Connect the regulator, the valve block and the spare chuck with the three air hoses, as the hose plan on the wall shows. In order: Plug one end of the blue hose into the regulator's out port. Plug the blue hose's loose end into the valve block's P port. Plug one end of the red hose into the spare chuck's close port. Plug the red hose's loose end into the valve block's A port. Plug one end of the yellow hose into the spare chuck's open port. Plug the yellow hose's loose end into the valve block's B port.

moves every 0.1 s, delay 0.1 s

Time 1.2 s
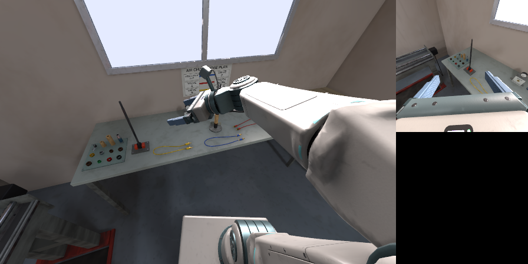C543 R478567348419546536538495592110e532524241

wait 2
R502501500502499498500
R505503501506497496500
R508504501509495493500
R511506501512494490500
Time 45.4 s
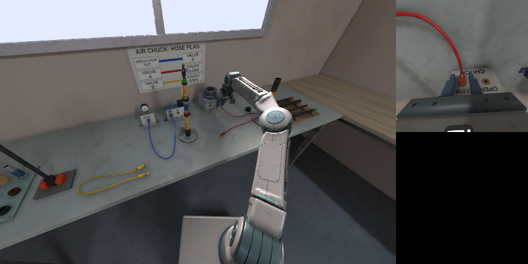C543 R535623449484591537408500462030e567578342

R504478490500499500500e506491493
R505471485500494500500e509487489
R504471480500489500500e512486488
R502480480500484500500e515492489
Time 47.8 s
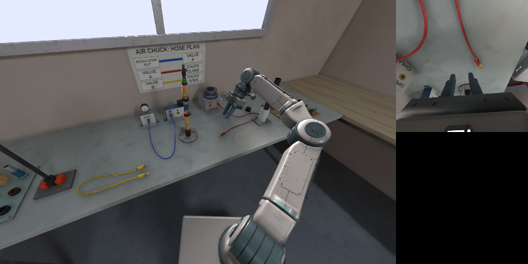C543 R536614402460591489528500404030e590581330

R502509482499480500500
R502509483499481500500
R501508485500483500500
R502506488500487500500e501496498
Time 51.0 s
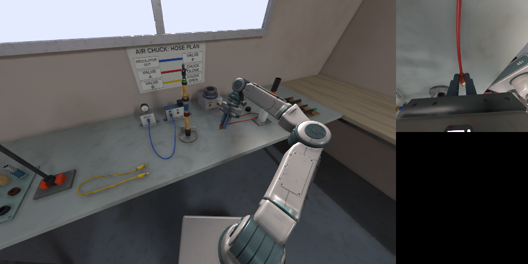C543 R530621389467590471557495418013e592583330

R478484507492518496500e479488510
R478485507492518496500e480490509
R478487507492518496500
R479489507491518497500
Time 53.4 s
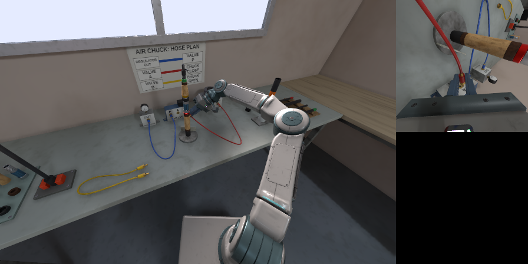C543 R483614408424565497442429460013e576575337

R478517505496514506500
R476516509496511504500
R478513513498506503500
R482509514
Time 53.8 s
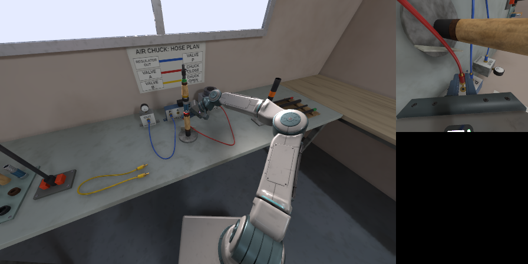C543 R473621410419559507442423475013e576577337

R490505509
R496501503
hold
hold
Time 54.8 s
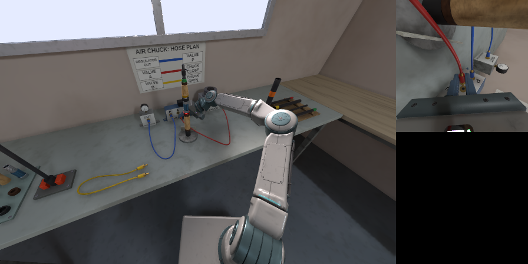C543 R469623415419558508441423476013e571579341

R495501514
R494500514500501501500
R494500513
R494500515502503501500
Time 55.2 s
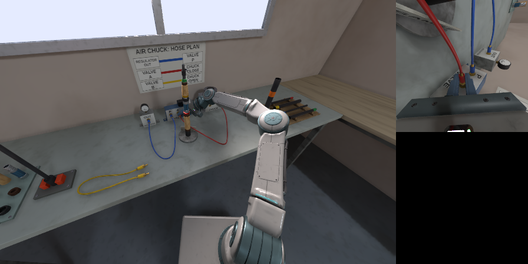C543 R467623420419558508442422476013e567581344

R493501516503504501500
R494501515
hold
hold
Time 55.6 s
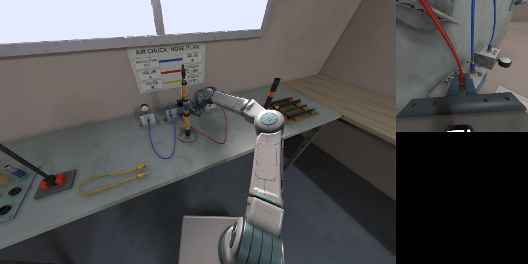C542 R466623423419558509442422476013e564582346

R498500505501502500500
R501500499500500500500
R501500498
R501500498
hold
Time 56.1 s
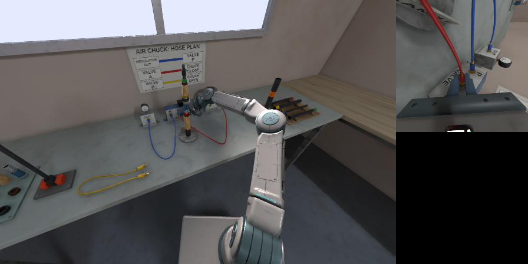C543 R467623422419558509442422476013e565582345

hold
R501500498499500500517
hold
hold
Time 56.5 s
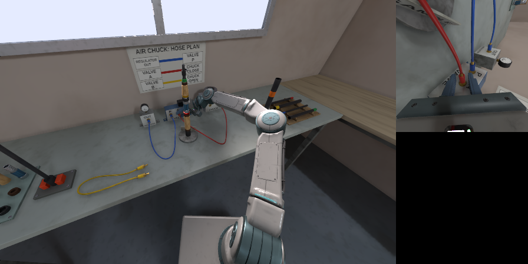C543 R467623421419558509442422477030e565582345

hold
hold
hold
R510492499
R521485497
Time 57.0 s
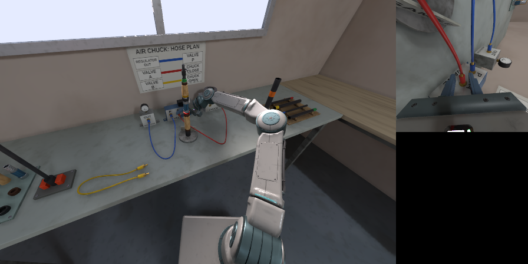C543 R467623421419558508442422477030e565582345

R533480490501503498500e525483481
R538481482501507496500
R542483472502512493500
R541488466502515491500
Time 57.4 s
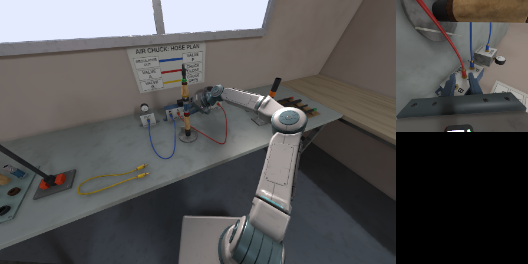C543 R481615416422561515437425480030e574574337

R540492462501517490500
R538493461501518490500
R532493460501518490500
R524494460501517490500
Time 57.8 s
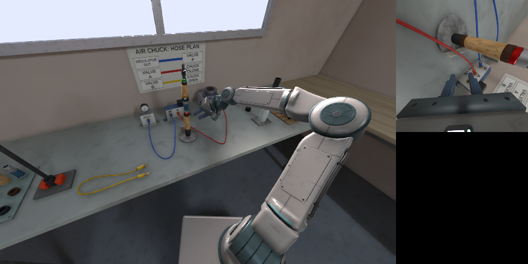C543 R497612400437570534424435496030e581551313

R513496460500517490500
R504497459499517490500e451456443
R495498462498515490500
R490499467498513491500
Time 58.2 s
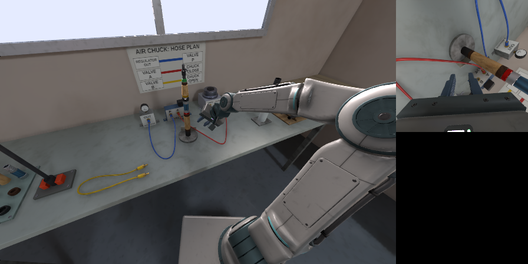C543 R501610383458578547417446515030e567531288

R485499469498512492500e448482462
R481501469498512492500e460489470
R479502470498511493500e475495479
R474501470497511493500e485498488
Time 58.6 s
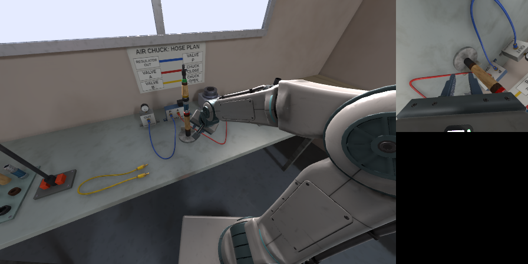C543 R495611371476583550416456532030e545523272

R467500466497513492500e487499495
R460501463497515491500e480499501
R458502462497516491500e469499502
R457503463496516492500
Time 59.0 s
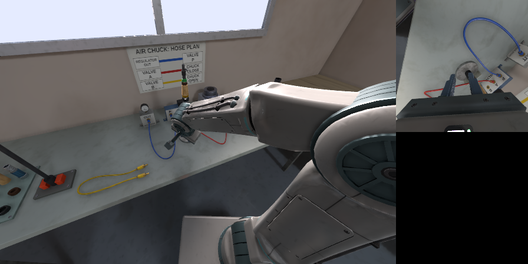C543 R480611357495587549419468549030e538522269

R457504464495517492500e442503489
R456506464494517492500e430508479
R454506465495517493500e425515471
R453507468495518493500e427521474
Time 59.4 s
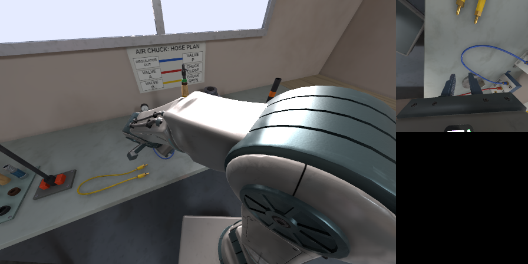C543 R462613342517590541430481569030e516523265

R453509471494518494500e429528480
R454510473493518494500e433533484
R456510474493516495500e442535490
R461509478494514496500e451534494
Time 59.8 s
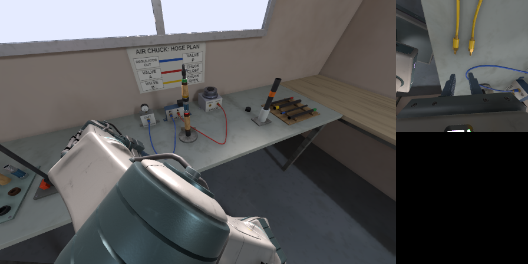C543 R443617330534590527449493586030e486534256

R471506484495511497500e463529496
R480504489497508498500
R491502495
hold
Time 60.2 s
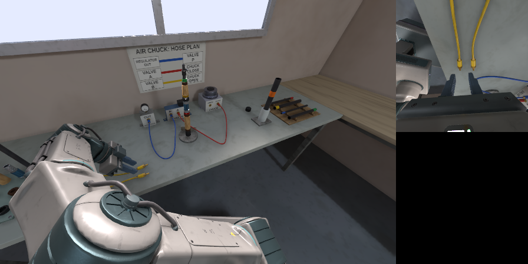C543 R432619324541590517462500592030e470546254

R501499500500500500500
hold
hold
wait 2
R503511499500501500500
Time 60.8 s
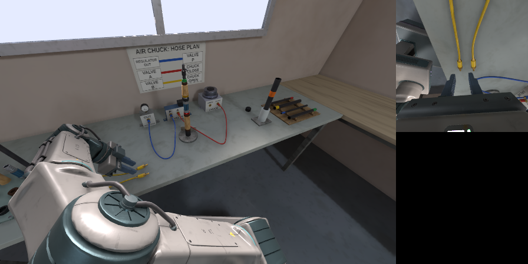C543 R431619324541590517462500592030e469547255

R505521498500503500500
R504526498500503500500
R503524499
R502522499500501501500e495504501
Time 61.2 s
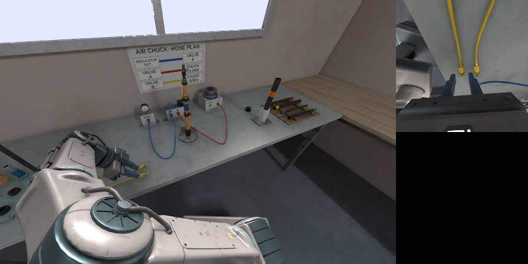C543 R433627323541590515465500594030e468548254

R501519500e496504502
R501511501e497503501
R500505500e498502500
Re500499500
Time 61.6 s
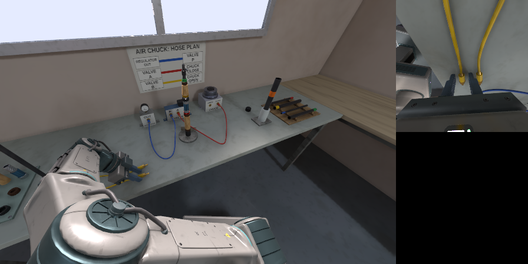C543 R433634323541590515465500594030e466550254

R500500500500500500470
hold
hold
hold
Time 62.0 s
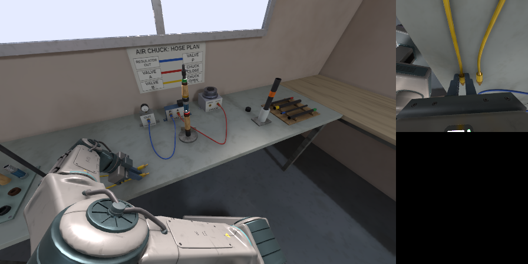C543 R433634323541590515465500594013e465550254

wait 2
R501487500
R503475500
R515469503500497500500
R529471508500495500500e529475500
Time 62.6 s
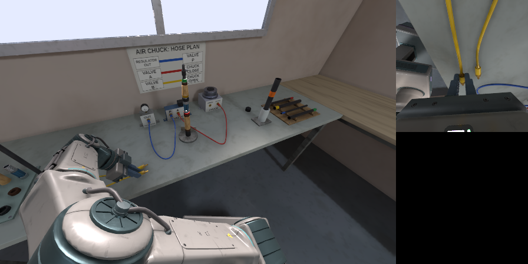C543 R434627323541590515465500594013e467549254

R544477512500493500500e538470502
R552484513500491500500e542470502
R555490514500490499500e544472503
R556490514500490499500e548473506
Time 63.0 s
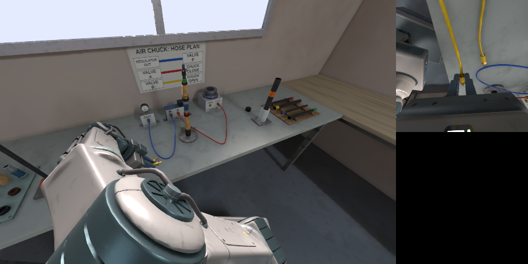C543 R452619328538590520455500589013e482537254

R556490515500491500500e552474510
R555490514500491500500e557476514
R549491513500491500500e559480518
R544492512501492499500e563484526
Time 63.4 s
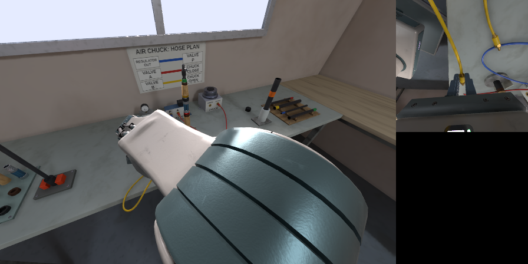C543 R475615333535590525443500582013e503526257

R541494512500493499500
R540495513500493499500e579497551
R539495514500492500500e577506546
R542493516501492500500
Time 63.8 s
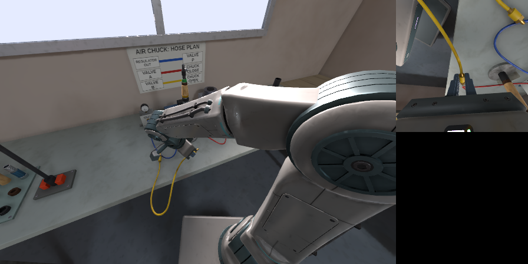C543 R492613338533590528434500575013e533522273

R548493518500490500500
R552494521500489500500
R553495523500488500500
R552496524500488499500
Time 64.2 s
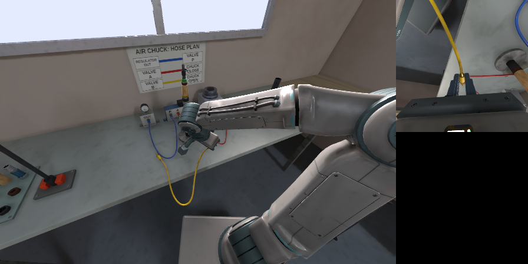C543 R511610346528590533424500565013e563529283

R551496526500487499500
R551497527501487499500
R550498528501487500500
R549499529500487500500
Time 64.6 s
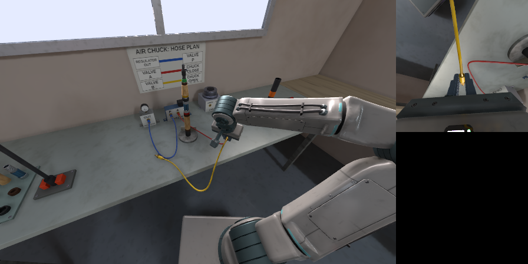C543 R533609356522590538413500549013e587540282

R548499531500486500500
R547499533500485499500e534533499
R545500535501485499500e530534503
R541502539500484500500e525533509
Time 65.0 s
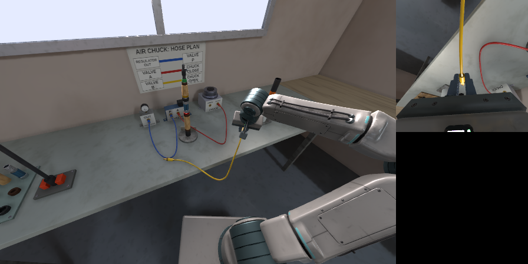C543 R553609369513590542405500531013e602553279

R535503543500482500500e519531516
R524504548500481500500e513530527
R510506551501480499500e505527537
R493507552501481499500e496522545
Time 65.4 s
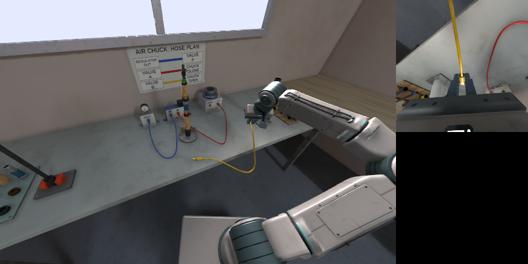C543 R566610387502590543400499506013e611567286

R476508550501483500500e488517549
R463508545501486500500e481512549
R455507540501488500500e476509547
R452507536501489500500e473508545
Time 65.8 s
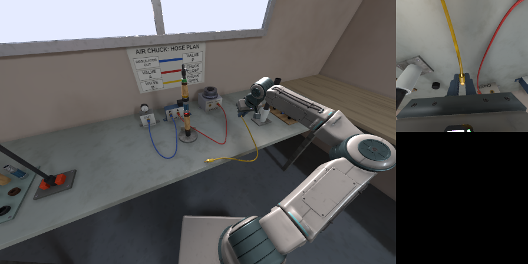C543 R556614407492590543401500483013e607574305

R451507534500490500500e470508543
R452508534500491500500e468509541
R453508533501491500500e466510540
R459509531501492500500e468510534
